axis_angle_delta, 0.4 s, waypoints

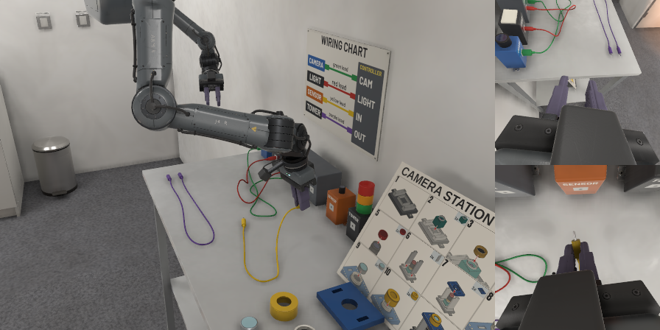R 327 -437 75, 22 2 -97, 8 -100 0, 11. L 334 216 182, -25 -78 -57, -95 31 0, 30. Base. Camera -268 -1335 685, 39 82 -42, 90 -44 -1

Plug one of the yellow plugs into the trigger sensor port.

right position: 4.5 -0.8 -2.0; rotation: 0.00 -0.01 -1.00 8.7; gripper: 0.0
left position: 0.0 0.0 0.0; rotation: -0.67 -0.04 -0.74 0.4
base: 0.0 0.0 0.1
